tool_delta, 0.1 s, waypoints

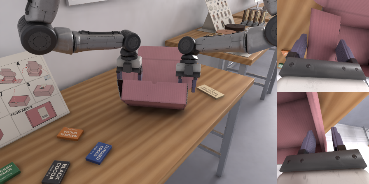R 191 435 784, -8 89 -45, 99 0 -17, 42. L -42 419 838, -1 100 0, 98 1 -19, 75. Base. Camera 1351, -1 49 87, 100 1 0

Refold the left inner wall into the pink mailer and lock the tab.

R500497506500481499500 L500500500500500500499 B500500500
